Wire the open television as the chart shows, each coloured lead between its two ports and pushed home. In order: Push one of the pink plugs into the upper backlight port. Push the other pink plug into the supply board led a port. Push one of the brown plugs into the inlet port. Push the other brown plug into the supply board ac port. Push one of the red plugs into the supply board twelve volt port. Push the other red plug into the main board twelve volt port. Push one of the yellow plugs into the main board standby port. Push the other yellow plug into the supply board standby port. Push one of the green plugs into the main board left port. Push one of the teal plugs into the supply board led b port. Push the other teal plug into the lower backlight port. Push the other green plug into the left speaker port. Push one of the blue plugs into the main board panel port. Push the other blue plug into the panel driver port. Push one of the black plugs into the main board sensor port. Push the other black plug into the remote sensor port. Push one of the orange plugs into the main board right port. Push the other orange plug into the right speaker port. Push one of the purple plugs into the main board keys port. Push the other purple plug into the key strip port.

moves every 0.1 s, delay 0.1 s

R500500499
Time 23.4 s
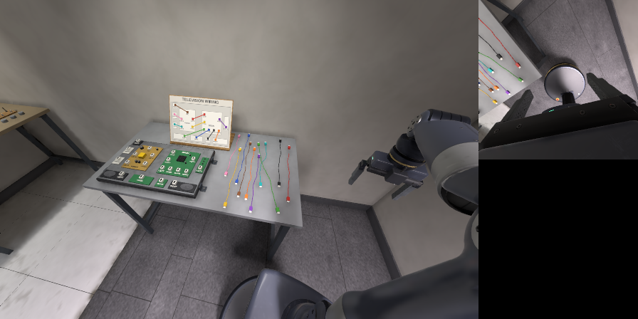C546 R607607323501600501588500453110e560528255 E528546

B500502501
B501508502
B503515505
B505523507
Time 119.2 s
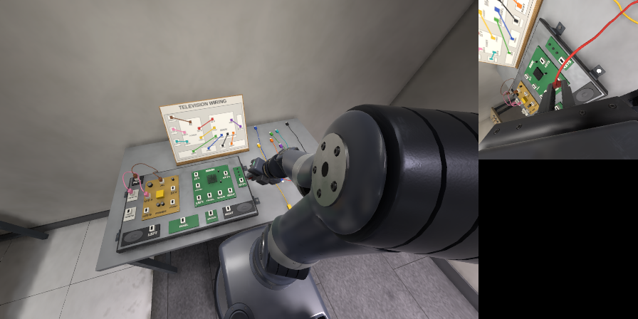C551 R511637340455584531585551487014e530524267 E485551

R462500501508469496500
R461500504509469496500
R461500504509469497500
R460499504509469497500
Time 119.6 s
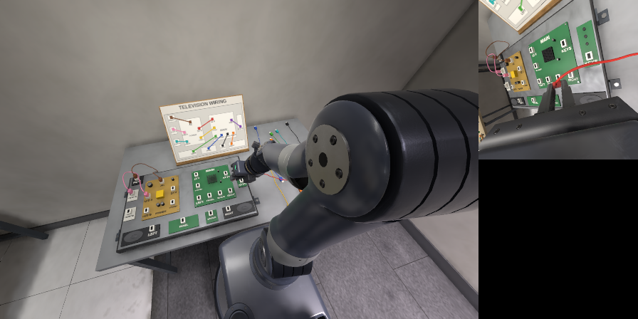C551 R493637339450585519584542533014e530524273 E485551

R459499505510470498500
R458500505511470498500
R457500504512470499500
R455499504512470500500
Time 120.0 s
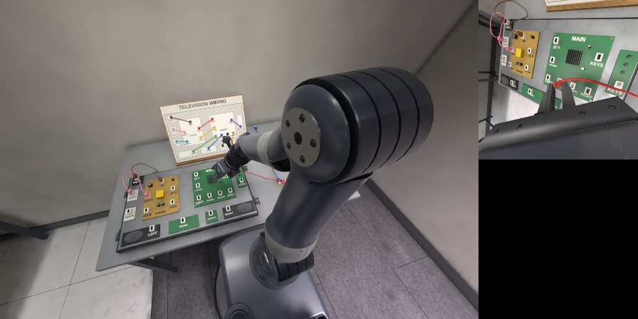C551 R475637341448585508561530573014e526525283 E485551

R455499505513471500500
R454500505514471500500
R449500505514471501500
R444502505513472502500
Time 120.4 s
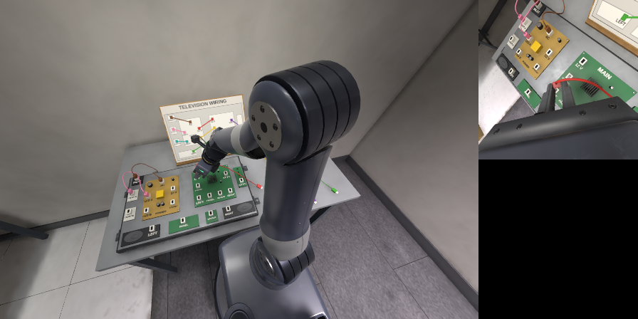C551 R455637343448585500521512597014e517528292 E485551

R441510504511474502500
R443519502508478501500
R462533500502486499500
R483541497497493497500
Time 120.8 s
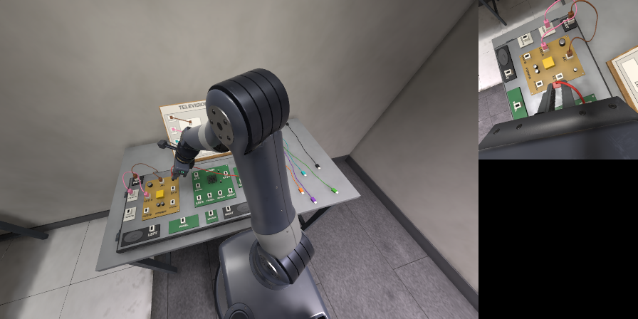C551 R430642344448585493481496598014e502535302 E485551

R495533498497497497500
R500519499
R502508500
R502501500500501500500
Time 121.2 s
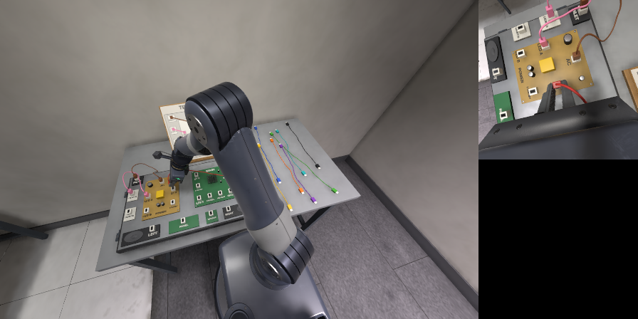C551 R425656343452587487474500597014e493543310 E485551

hold
hold
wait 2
R502500500
hold
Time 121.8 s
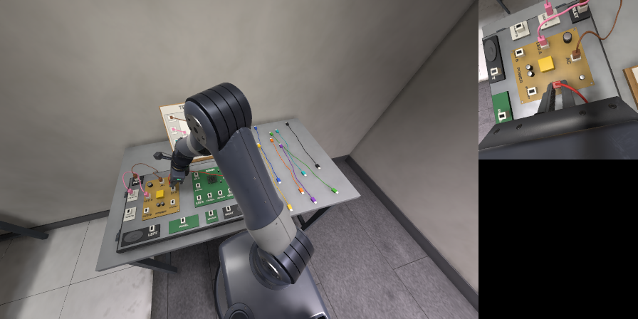C551 R425656343452587488475500597014e493543310 E485551

R502500500
hold
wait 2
R500502499
R499505498
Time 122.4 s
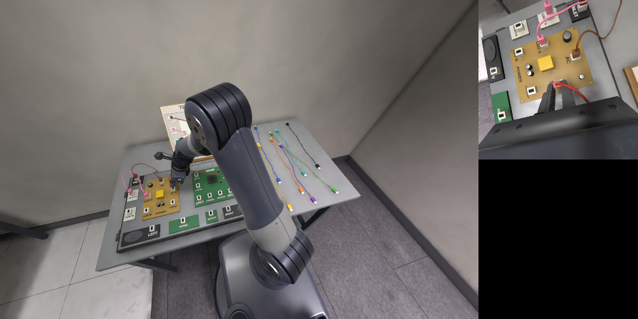C551 R425657344452587488475500597014e493543310 E485551

R500506498
R501506499
R501507500
R501508500
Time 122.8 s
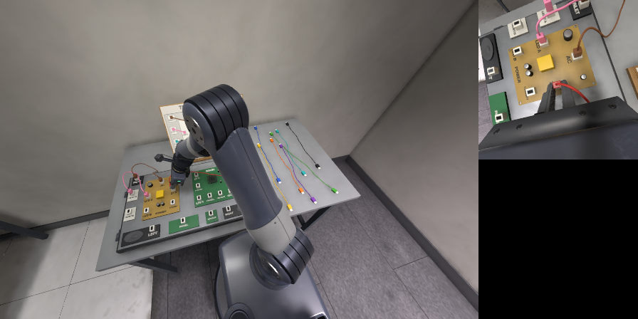C551 R425660343452587488475500597014e491544311 E485551

R502506500
hold
hold
R501508500
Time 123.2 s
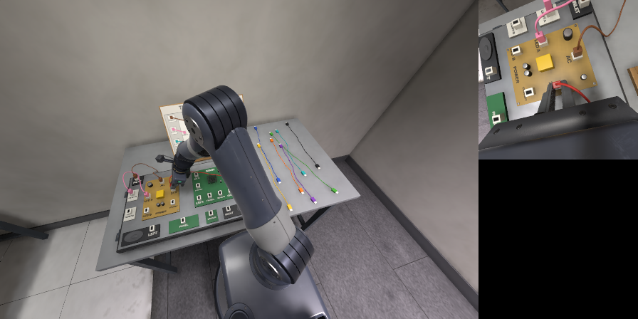C551 R424661343451586487475500597014e491545312 E485551

R500512499
R499513499
R499514499
hold
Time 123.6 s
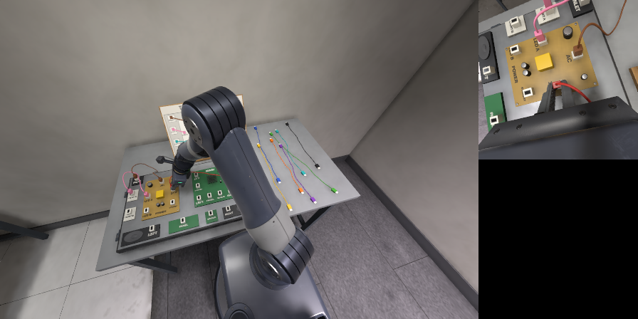C551 R424662343451586488475500597014e489546313 E485551

R499510500
R500505500
R501500500
R501499500
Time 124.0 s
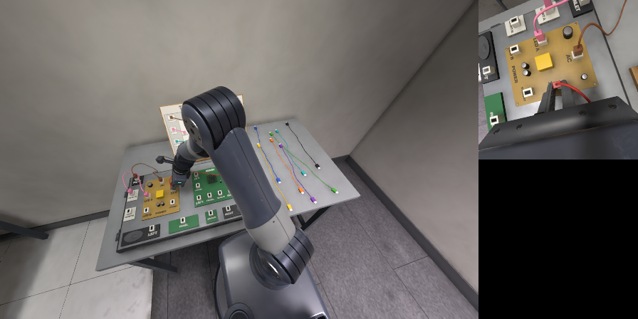C551 R424662343451586488475500597014e490546313 E485551

hold
hold
R501499500500500500512
hold
hold
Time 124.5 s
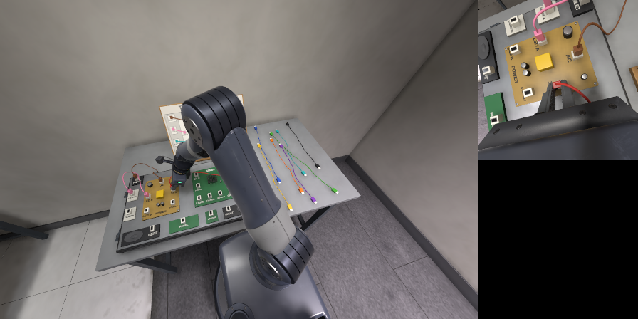C551 R424662343452587488475500597015e490545312 E485551

hold
R504493500
R509482502
R515469503501500496505
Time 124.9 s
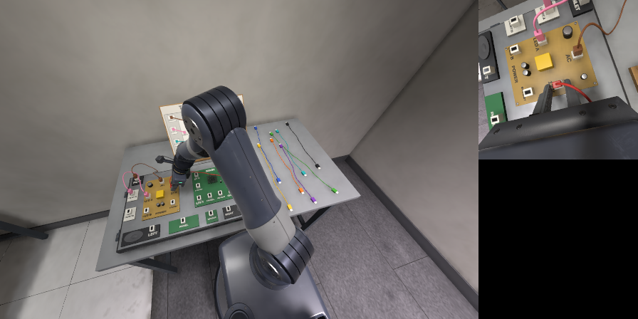C551 R425661343452587488475500597026e491545312 E485551

R519459504502501489500
R523460506504502482500
R529471508506503477500
R535482510506504473500
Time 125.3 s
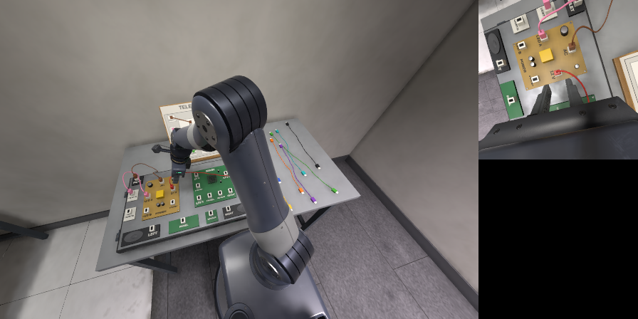C551 R433645345465593491476500597031e498537304 E485551

R540491512506505472500
R542496513506504472500
R543498513505504472500
R542499513504504471500
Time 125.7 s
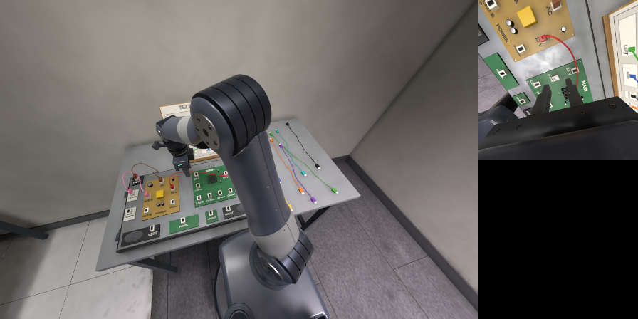C551 R449640350504600501483500599031e498536301 E485551

R542500513504503471500
R542500513504503472500
R543500512503504472500
R543500512503504472500
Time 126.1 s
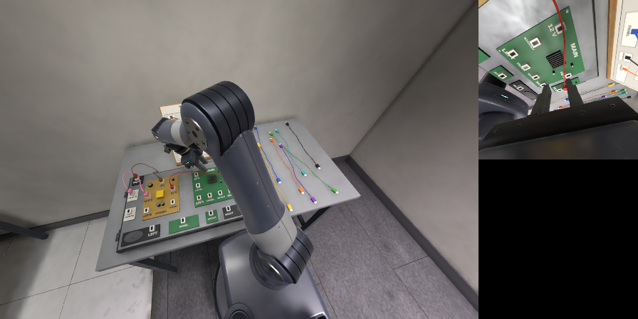C551 R467640356545589505489500599031e492541306 E485551

R542500512502503472500
R540506511502503475500
R536515509501502483500
R528518506500501491500
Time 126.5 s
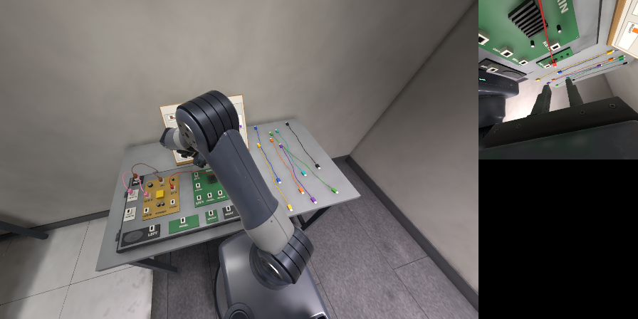C551 R485641361577564504495500600031e486549314 E485551

R516515502500500496500
R507509500
R502504499
hold
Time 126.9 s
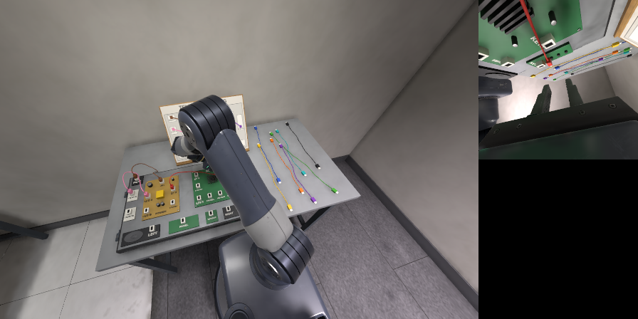C551 R493648363582557504495500600031e485553319 E485551

hold
hold
R493495499
R484490499
